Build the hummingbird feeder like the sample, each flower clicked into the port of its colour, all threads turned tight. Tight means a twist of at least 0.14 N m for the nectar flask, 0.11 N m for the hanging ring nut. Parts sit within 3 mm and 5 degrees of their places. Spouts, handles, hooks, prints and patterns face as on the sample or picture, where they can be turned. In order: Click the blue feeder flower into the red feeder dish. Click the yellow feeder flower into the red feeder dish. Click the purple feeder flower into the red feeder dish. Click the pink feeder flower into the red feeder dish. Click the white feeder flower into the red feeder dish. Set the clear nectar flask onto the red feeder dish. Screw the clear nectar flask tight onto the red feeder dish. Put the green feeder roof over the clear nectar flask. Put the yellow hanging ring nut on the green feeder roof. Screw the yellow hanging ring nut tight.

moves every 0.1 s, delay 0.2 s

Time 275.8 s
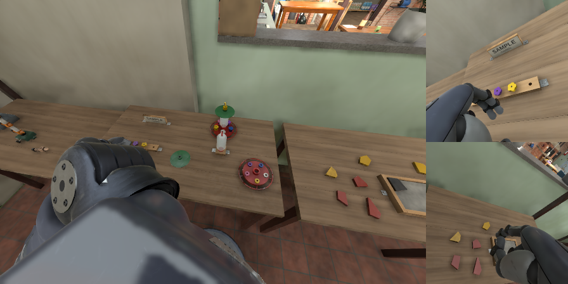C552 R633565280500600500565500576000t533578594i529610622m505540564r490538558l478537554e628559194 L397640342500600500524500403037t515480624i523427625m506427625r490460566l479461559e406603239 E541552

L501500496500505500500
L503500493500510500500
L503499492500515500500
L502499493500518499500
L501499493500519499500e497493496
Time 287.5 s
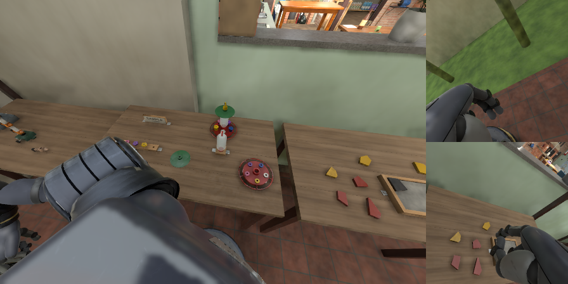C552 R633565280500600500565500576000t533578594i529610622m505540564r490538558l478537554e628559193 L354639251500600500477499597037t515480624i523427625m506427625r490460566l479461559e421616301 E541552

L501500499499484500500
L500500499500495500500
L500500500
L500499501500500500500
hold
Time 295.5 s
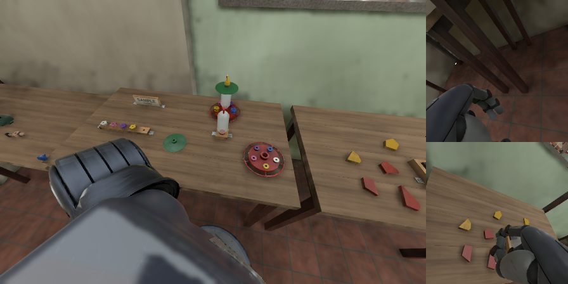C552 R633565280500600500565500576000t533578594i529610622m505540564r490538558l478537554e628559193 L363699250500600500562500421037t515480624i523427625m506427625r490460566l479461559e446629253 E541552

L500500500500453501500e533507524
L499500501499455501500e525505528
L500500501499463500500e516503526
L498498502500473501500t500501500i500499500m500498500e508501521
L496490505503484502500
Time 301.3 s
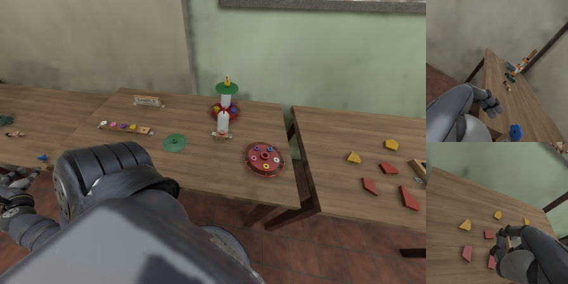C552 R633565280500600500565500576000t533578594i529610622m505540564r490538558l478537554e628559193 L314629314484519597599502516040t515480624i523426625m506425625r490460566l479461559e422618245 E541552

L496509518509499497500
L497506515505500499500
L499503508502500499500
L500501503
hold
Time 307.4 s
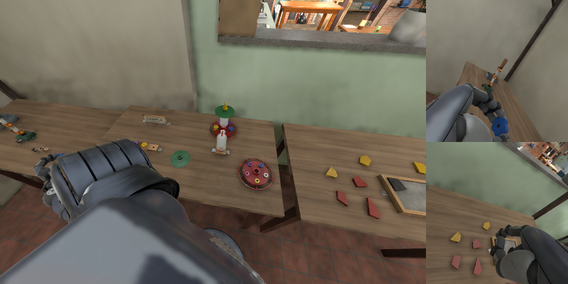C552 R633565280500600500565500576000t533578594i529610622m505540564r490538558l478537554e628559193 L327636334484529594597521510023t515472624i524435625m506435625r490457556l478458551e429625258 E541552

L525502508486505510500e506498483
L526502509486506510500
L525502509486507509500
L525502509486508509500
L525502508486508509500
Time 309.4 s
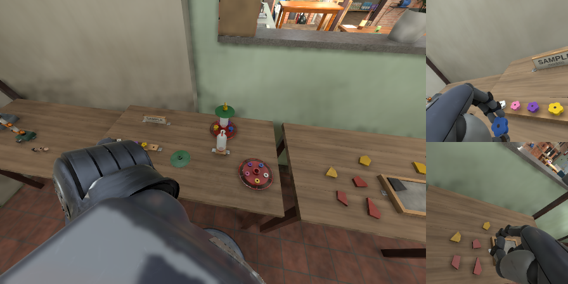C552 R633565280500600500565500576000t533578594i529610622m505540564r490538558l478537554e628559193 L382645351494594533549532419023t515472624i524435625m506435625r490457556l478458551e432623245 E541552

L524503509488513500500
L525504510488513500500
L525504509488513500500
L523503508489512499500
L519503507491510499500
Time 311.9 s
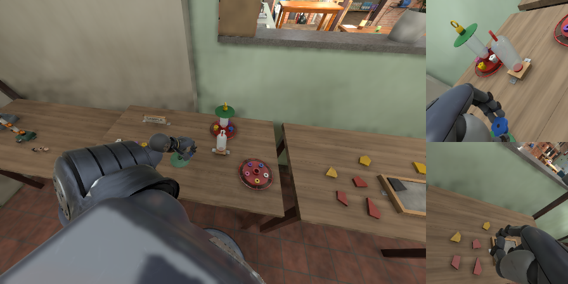C552 R633565280500600500565500576000t533578594i529610622m505540564r490538558l478537554e629559193 L475647345500600500440500420023t515472624i524435625m506435625r490457556l478458551e418620263 E541552

L554499494499517499500e521512530
L554500494499517500500
L555500495500517499500
L555502495500517499500
L555503496500517499500
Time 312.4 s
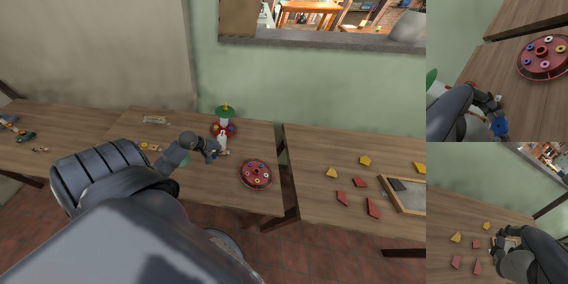C552 R633565280500600500565500576000t533578594i529610622m505540564r490538558l478537554e628559193 L502647342499600500420499440023t515472624i524435625m506435625r490457556l478458551e427625277 E541552

L555504497500517499500
L555505499500517499500e540504527
L555506500500517500500e543502525
L555507501500517500500
L554509502500516499500
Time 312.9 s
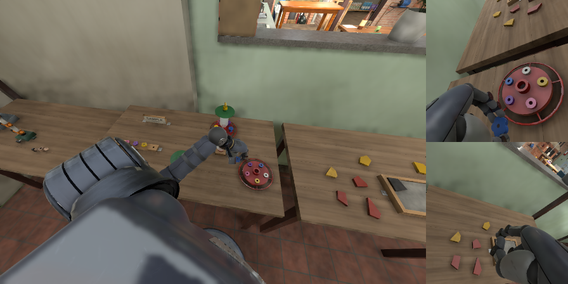C552 R633565280500600500565500576000t533578594i529610622m505540564r490538558l478537554e628559193 L532649341500600500405500469023t515472624i524435625m506435625r490457556l478458551e445628293 E541552

L551510503500516499500
L546510503500515499500
L535508503500511499500
L523506502500507499500t501485496i499507498m500511495
L511503501e507495507
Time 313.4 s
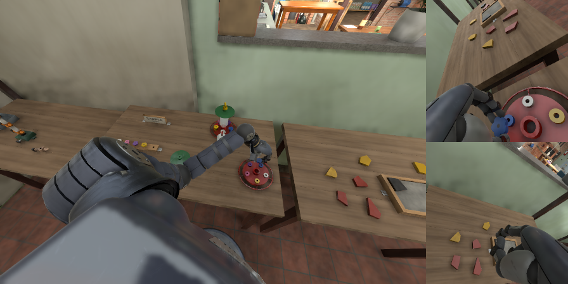C552 R633565280500600500565500576000t533578594i529610622m505540564r490538558l478537554e628559193 L560654343499600500400499499023t515472624i524435625m506435625r490457556l478458551e470624308 E541552

hold
hold
hold
L501507501
L501514501
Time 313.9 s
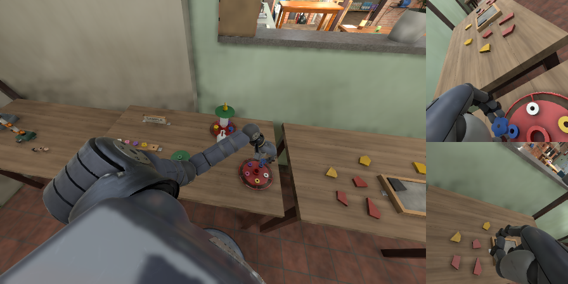C552 R633565280500600500565500576000t533578594i529610622m505540564r490538558l478537554e629559193 L563655344500600500400500502023t515473624i524435625m506435624r490457556l478458551e472623310 E541552

L501515500
L500512500
L499510500
L500508499
hold
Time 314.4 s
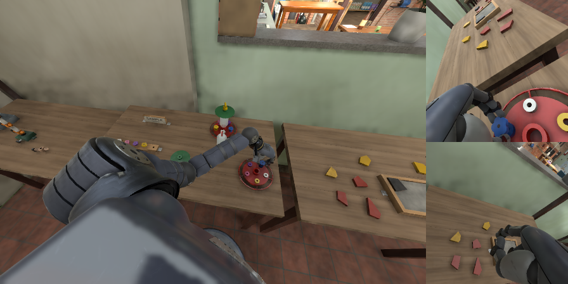C552 R633565280500600500565500576000t533578594i529610622m505540564r490538558l478537554e628559193 L563662344500600500400500502023t515473624i524435625m506435624r490457556l478458551e471623308 E541552

hold
hold
L499501500t501474491i498512496m499514494
L499503500t503464485i497517494m499519491
L500506500t503463484
L500509500t503463484i498518494m499520491
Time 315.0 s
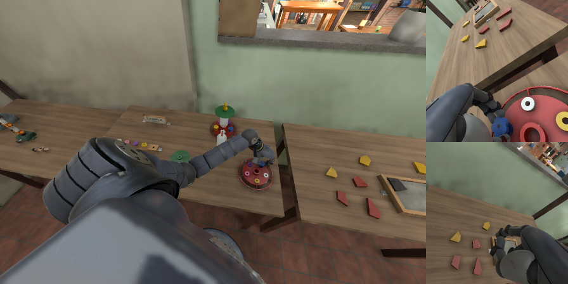C552 R633565280500600500565500576000t533578594i529610622m505540564r490538558l478537554e628559193 L563663344500600500400500502022t515472624i523435625m506436624r490457556l478458551e471623308 E541552

L499509500
Li498517494
hold
L499508501
L499507501t502471489i498513496m502515493
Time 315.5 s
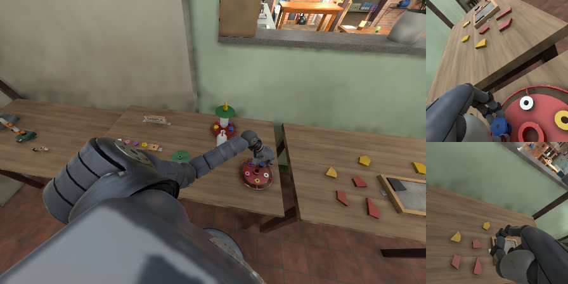C552 R633565280500600500565500576000t533578594i529610622m505540564r490538558l478537554e629559194 L564664344501600500400501502020t515472624i524437625m503437623r490457556l478458551e472624308 E541552

L499503501t500490498i499504499m501505499
L499499501t500501500i500499500m499500500
L499499501t500502500i500498500m499498500
Lt500502500i500497500m499497500
L500499500t500503500i500496500m500496500
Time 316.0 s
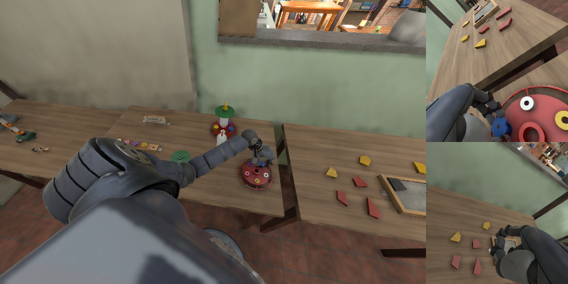C552 R633565280500600500565500576000t533578594i529610622m505540564r490538558l478537554e628559193 L563663344500600500400500502024t515475625i524435625m503436624r490457556l478458551e471623308 E541552

Lt500505499i500494500m501494500r500500503l500501502
L500498500t500503500i500496501m503496501r500501504l500502505
L500497500t500501500i500498500m503497501r500502507l500501504
L500490500r500501504
L498483499i500499500m501498500r500499503l501500502
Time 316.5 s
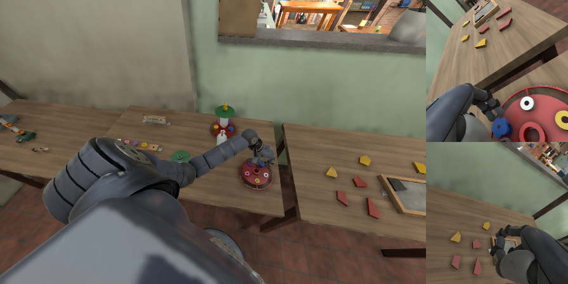C552 R633565280500600500565500576000t533578594i529610622m505540564r490538558l478537554e628559193 L563663344500600500400500502035t515479624i524428626m505429625r490458559l478460555e471623308 E541552

L485480497500496500500r500500502
L471482495499491500500t500501500r500500502l500500502
L458488493499488500500l500500502
L450492493500487500500r500500502
L447495495500486500500r500501501e455507476
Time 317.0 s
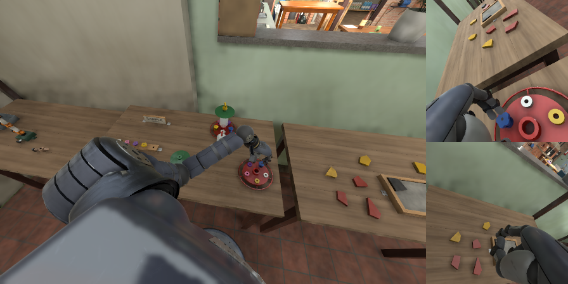C552 R633565280500600500565500576000t533578594i529610622m505540564r490538558l478537554e628559193 L552654342500600500400500491037t515479624i524428625m506427625r490459565l478460558e461625305 E541552

L446496497500486500500r500501501l501501501e456504475
L446498499500486501500e456500476
L447499501500487501500e458496476
L447499504500487500500
L446500506499486500500
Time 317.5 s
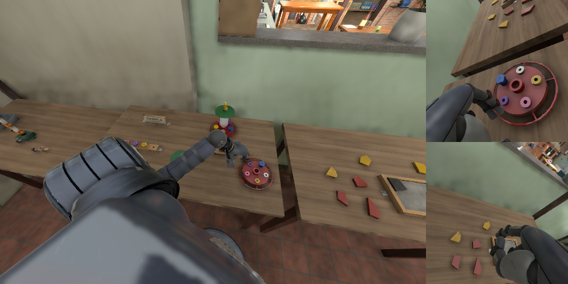C552 R633565280500600500565500576000t533578594i529610622m505540564r490538558l478537554e628559194 L524652340500600500406501465037t515480624i524428625m506427625r490460566l479461559e437626292 E541552

L446501508499486501500
L447501510500486501500
L448502511500486501500e473489474
L448503512500486500500e478489474
L448503514500486500500e480489476
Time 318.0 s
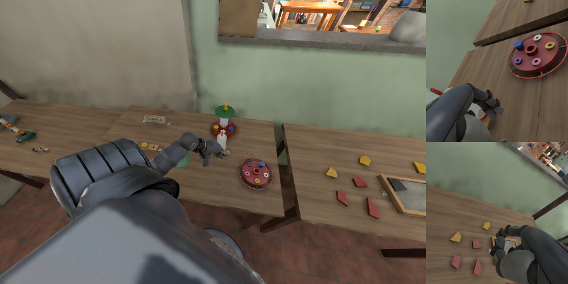C552 R633565280500600500565500576000t533578594i529610622m505540564r490538558l478537554e628559193 L497652344501600500417500444037t515480624i524428625m506427625r490460566l479461559e421622281 E541552

L449503515500487501500e483488480
L449504516500487501500e486489482
L449505517500486501500
L450504517500486500500
L450504517500486500500
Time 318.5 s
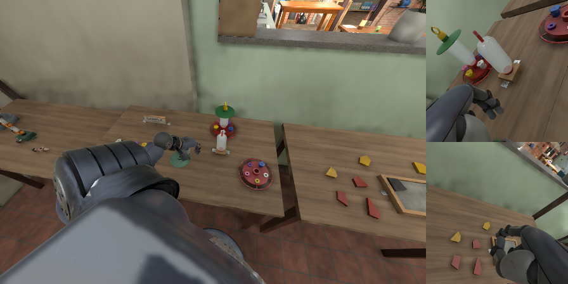C552 R633565280500600500565500576000t533578594i529610622m505540564r490538558l478537554e628559193 L467654352500600500436500423037t515480624i524428625m506427625r490460566l479461559e409615267 E541552

L449504518500486501500
L449504519500486501500
L450504519500486500500
L450504519501486500500
L450504518501486501500
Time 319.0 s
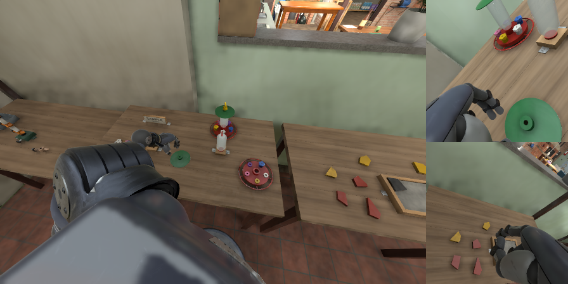C552 R633565280500600500565500576000t533578594i529610622m505540564r490538558l478537554e628559193 L439656361501600499458500409037t515480624i524428625m506427625r490460566l479461559e406611264 E541552

L450504518500486501500
L450503518500486501500
L450503517500486501500
L452502516500487500500
L456501514500488500500
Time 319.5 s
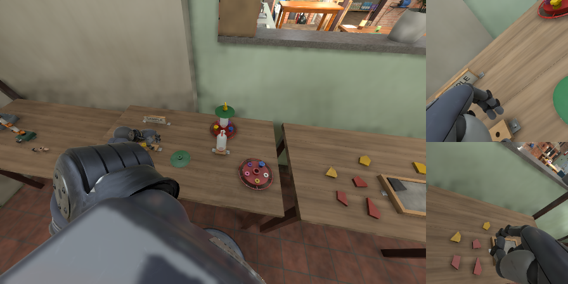C552 R633565280500600500565500576000t533578594i529610622m505540564r490538558l478537554e628559193 L412658371500600500483500401037t515480624i524428625m506427625r490460566l479461559e404610268 E541552

L466501510501491501500
L478501506500494501500
L489500503
hold
hold
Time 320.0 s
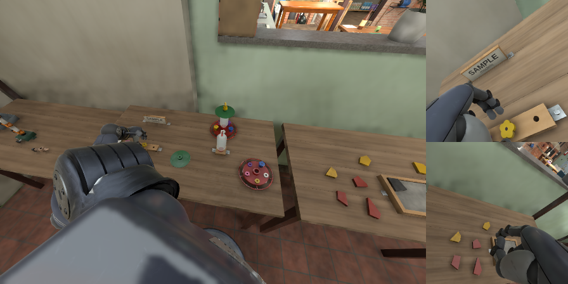C552 R633565280500600500565500576000t533578594i529610622m505540564r490538558l478537554e629559193 L396659375501600500497500400037t515480624i524428625m506427625r490460566l479461559e402608272 E541552

hold
L501510500
L501519500t500495500i500504500m500504500
L500520500i500505500
L500516500t500495500i500505500m500504500
L500509500501500500500t500495500i500505500m500504500
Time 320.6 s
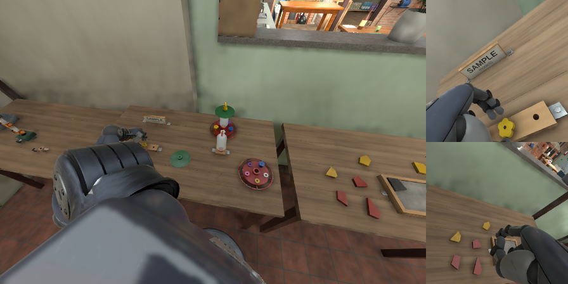C552 R633565280500600500565500576000t533578594i529610622m505540564r490538558l478537554e628559193 L396663376500600500497500400035t515479624i524428625m506428625r490460566l479461559e403609273 E541552

Lt500496500i500505500m500504500
Lt500499500i500501500m501500500
L500500500t500492498i499504499m500503499r500500499l500500499
Lt501483495i499508497m500507497r500500497l500500497
Lt501482494i499509497m499508497l501500497
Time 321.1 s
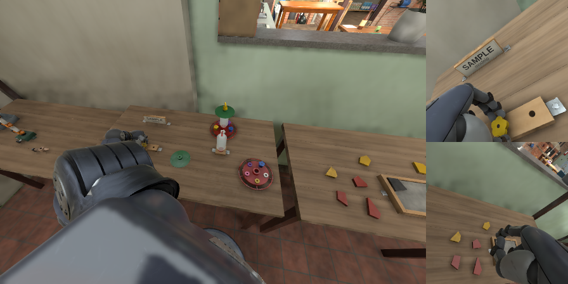C552 R633565280500600500565500576000t533578594i529610622m505540564r490538558l478537554e628559193 L396667376500600500497500400025t515474625i524434626m507432625r490460566l479461559e404610273 E541552

L500499500r500500497
L500497500t502483495i498510498m500509497r500500497l501499497
L500494500t502483495i498510497r500500497
L500489500t502482495m500510497r500500497l500500498
L502485499r500500497l500500498e499500498
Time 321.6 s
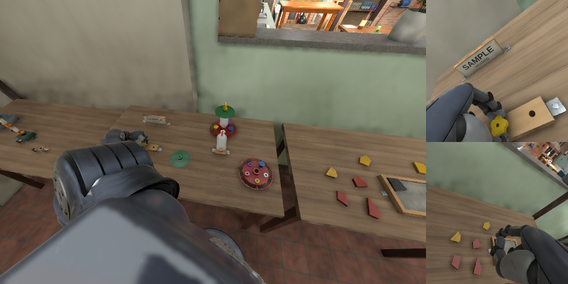C552 R633565280500600500565500576000t533578594i529610622m505540564r490538558l478537554e628559193 L396666376500600500497500400022t515471624i524435626m506433625r490460561l479460555e404610273 E541552

L513483495500503500500
L527483491500506500500
L540487486500508500500r500499498l500499499
L549492482499510500500
L552494481499511500500t502480493l500499499
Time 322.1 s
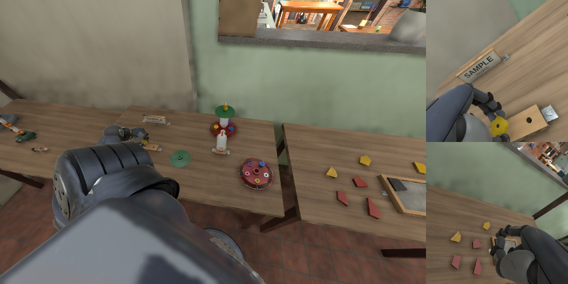C552 R633565280500600500565500576000t533578594i529610622m505540564r490538558l478537554e629559193 L402659374500600501493501400022t515472624i524435625m506434625r490460558l479460553e404610270 E541552

L552493481500511500500t502479493i499510497r499499499l500499499
L552493481500511499500
L552493481500512499500m499510496r499498499
L553493482500512499500
L553492482500511500500
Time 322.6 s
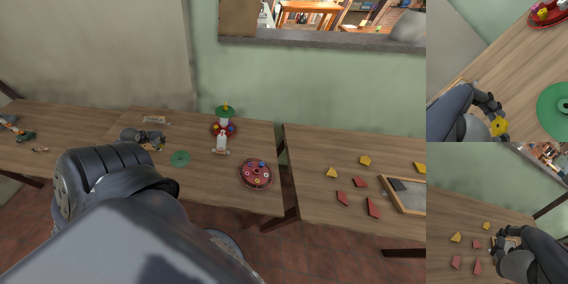C552 R633565280500600500565500576000t533578594i529610622m505540564r490538558l478537554e628559194 L429655364500600500474500404022t516471624i524435625m506434625r490459556l478459551e407612263 E541552

L552493482499511500500
L552494481499511499500
L552494481500511499500
L552494481500511500500
L553494481500511500500e517512511
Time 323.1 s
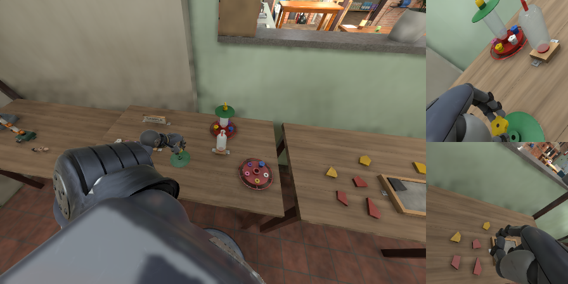C552 R633565280500600500565500576000t533578594i529610622m505540564r490538558l478537554e628559193 L461651354500600500452500412022t516471624i525435625m505434625r490457556l478458551e411616264 E541552

L553495482500511499500e519513512
L553496482499511499500e521513514
L552497481499511500500e523513516
L552498481500511500500e525513515
L552499481500512499500e528513515
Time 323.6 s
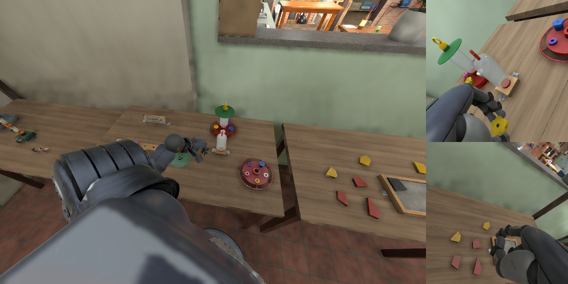C552 R633565280500600500565500576000t533578594i529610622m505540564r490538558l478537554e628559193 L489648344500600500435500424022t516471624i525435625m505434625r490457556l478458551e422623271 E541552

L553501481500512499500
L553502481500511500500
L552504481500511500500
L552505482500511499500
L552507482500511499500
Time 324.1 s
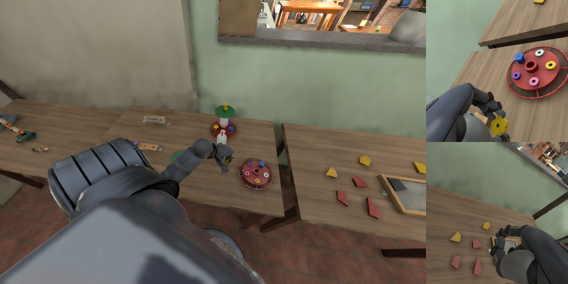C552 R633565280500600500565500576000t533578594i529610622m505540564r490538558l478537554e628559193 L518648334500600500421500439022t516471624i525435625m505434625r490457556l478458551e439629279 E541552

L552508481500511499500e529503520
L549509482500511500500e526500523
L544510485499509500500e523497525
L534508488499507499500e518497518
L522506492500505499500
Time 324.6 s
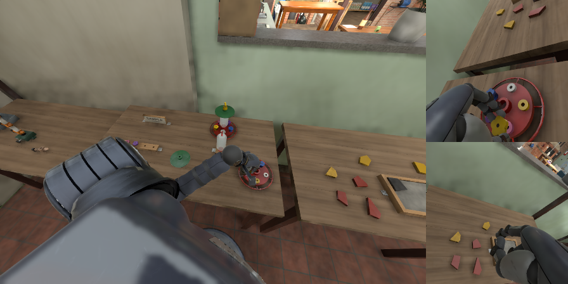C552 R633565280500600500565500576000t533578594i529610622m505540564r490538558l478537554e628559194 L545653325499600500410500457022t516471624i525435625m505434625r490457556l478458551e455630289 E541552

L511503495
hold
Lt501480494i497511497m501510496
hold
hold
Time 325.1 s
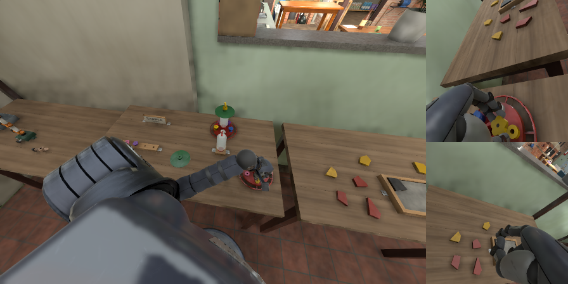C552 R633565280500600500565500576000t533578594i529610622m505540564r490538558l478537554e628559194 L554655322500600500407500462022t516471624i524435625m505434625r490457556l478458551e458630291 E541552

hold
L500507500
L501514500
L500515500
L500512500
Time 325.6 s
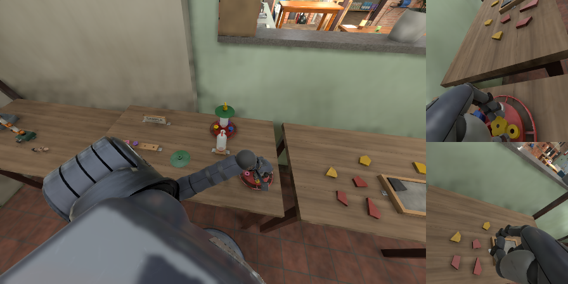C552 R633565280500600500565500576000t533578594i529610622m505540564r490538558l478537554e628559194 L554657322500600500407500462022t515472624i523435625m507434625r490457556l478458551e458630291 E541552

L500510500
L500508499
hold
L500501500
hold
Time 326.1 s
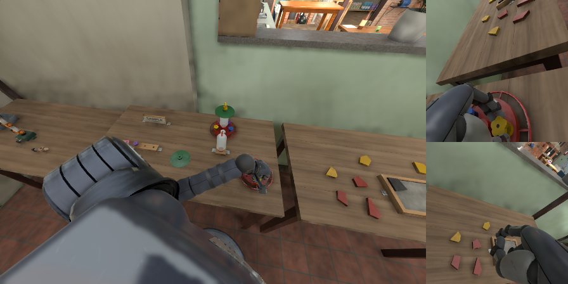C552 R633565280500600500565500576000t533578594i529610622m505540564r490538558l478537554e628559193 L554663321500600500407500462022t515472624i523435625m507434625r490457556l478458551e457631290 E541552

hold
L500501500t501475491i499513496m499512495
L500502500t503464484i498518493m499517492
L500506500t504463484i497519493m499518492
L500509500i497519493m499519492
L499509500t505462483
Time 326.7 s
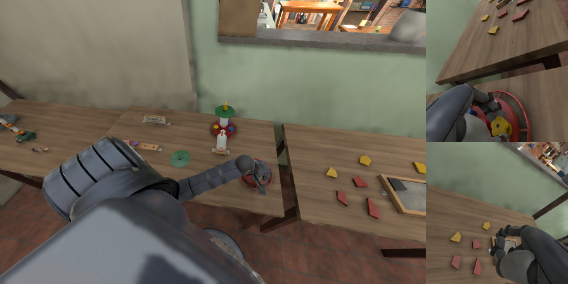C552 R633565280500600500565500576000t533578594i529610622m505540564r490538558l478537554e628559193 L554663322500600500408500462021t515471624i524436625m506434625r490457556l478458551e457631290 E541552

hold
hold
L499503500t503471489i497514495m500514494
L499499500t501490498i499505499m500505499
L499499500t500501500i500499500m500499500
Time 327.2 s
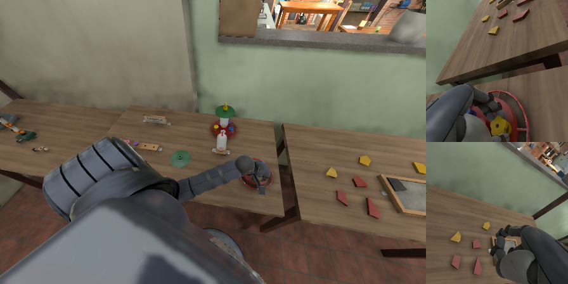C552 R633565280500600500565500576000t533578594i529610622m505540564r490538558l478537554e629559194 L555664322501600501408501462020t515471624i524437625m506435624r490457556l478458551e457631290 E541552

L499499500t500502500i500498500m500498500
Lt500502500i500497500m500497500
L500499500t500503500i500497500m500497500
Lt500505500i500495500m500495500r500500503l500501504
L500497500t500504500m500497500r500501504l500501503
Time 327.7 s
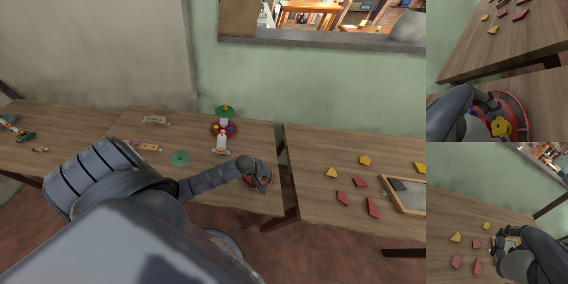C552 R633565280500600500565500576000t533578594i529610622m505540564r490538558l478537554e628559194 L554663322500600500408500462027t515474624i524434625m506432625r490457556l478458551e457631290 E541552

L500490500t500502500i499497500r500502507l501502506
L498483501t500501500i499498500r500501504l500501503
L487480504500497500500m501499500r500499503l500500503
L473482509500494500500r500500502l500500502
L461487513500492500500r500500502l501501502
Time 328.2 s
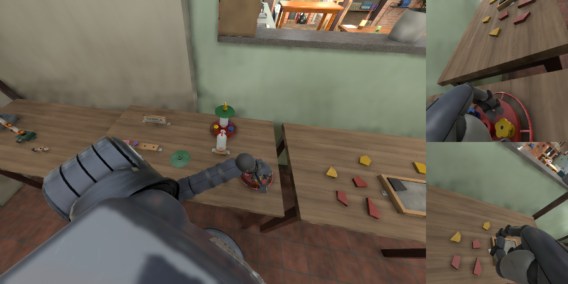C552 R633565280500600500565500576000t533578594i529610622m505540564r490538558l478537554e628559194 L554659322500600500408500462036t515479624i524428625m506428625r490459562l478461557e457630290 E541552

L453492516500491500500l501500501
L450495517499490501500r500501501l501500501
L450496517499489501500r500501501
L450496517500489500500
L450497517500490500500r500500501
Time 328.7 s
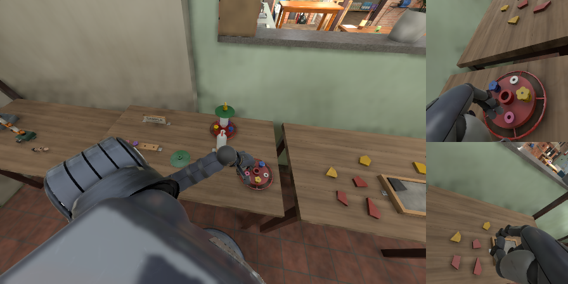C552 R633565280500600500565500576000t533578594i529610622m505540564r490538558l478537554e629559193 L531652329500600500415500447037t515479624i524427625m507427625r490459565l479461559e437627288 E541552

L450498517500490501500
L450499517500490501500
L450499517500490500500
L450500517500490500500e470483481
L450500517500489501500e474484480
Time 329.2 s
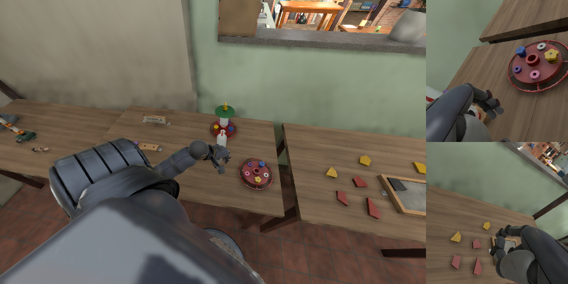C552 R633565280500600500565500576000t533578594i529610622m505540564r490538558l478537554e628559193 L506651337500600500426500433037t515479624i524427625m507427625r490460566l479461560e420621283 E541552

L450501517500489501500
L450502517501490501500
L450502517501490500500
L450502517500489500500
L450503517500489501500
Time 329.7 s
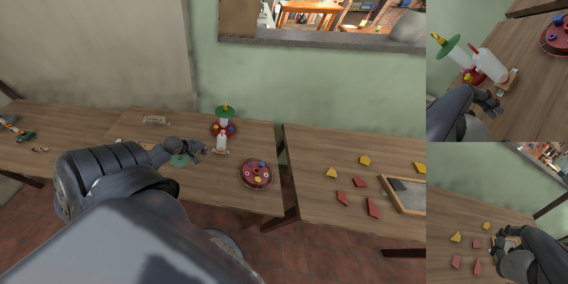C552 R633565280500600500565500576000t533578594i529610622m505540564r490538558l478537554e628559193 L476652347500600500442500419037t515479624i524427625m507427625r490460566l479461560e403609271 E541552

L451503517500490501500
L450503517500490500500
L450503517500490500500
L450504517500489500500
L450504517500489501500
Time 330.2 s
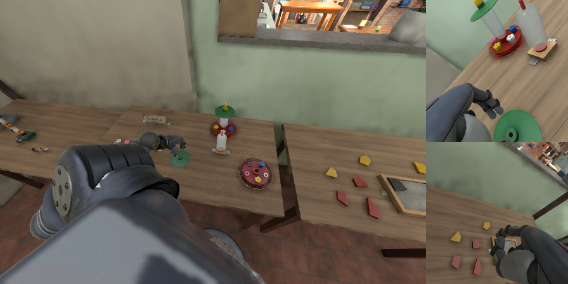C552 R633565280500600500565500576000t533578594i529610622m505540564r490538558l478537554e628559193 L449653356501600500459500409037t515479624i524427625m507427625r490460566l479461560e397602265 E541552

L450504517500490501500
L450504517501490500500
L451504517501490500500
L451505517500490501500
L450505517500489501500
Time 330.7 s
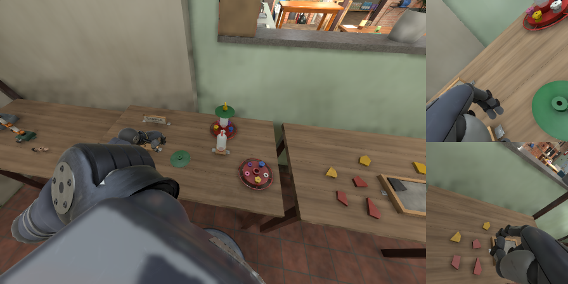C552 R633565280500600500565500576000t533578594i529610622m505540564r490538558l478537554e628559193 L421655365501600500477500403037t515479624i524427625m507427625r490460566l479461560e394598265 E541552

L450504517500489500500
L451504517500490500500
L454504516500490501500
L458503515500491501500
L468503511500493501500
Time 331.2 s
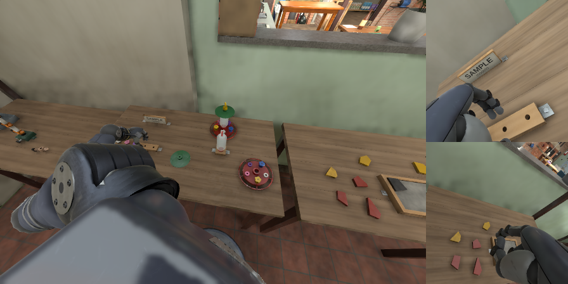C552 R633565280500600500565500576000t533578594i529610622m505540564r490538558l478537554e628559193 L395658374501600500496500400037t515479624i524427625m507427625r490460566l479461560e392596272 E541552

L479502507501496501500
L490500503501498500500
hold
hold
hold
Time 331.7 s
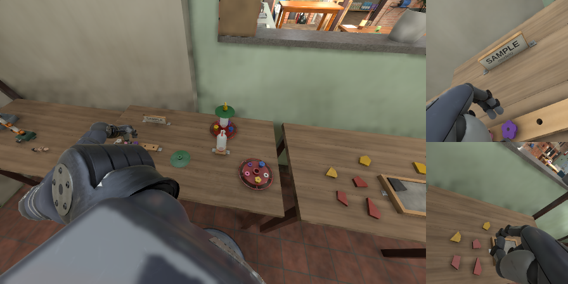C552 R633565280500600500565500576000t533578594i529610622m505540564r490538558l478537554e629559193 L382659378501600500505500400037t515479624i524427625m507427625r490460566l479461560e392596276 E541552

hold
hold
L500510500
L501519500t500496500i500504500m500504500
L501520500t500495500i500505500m500505500
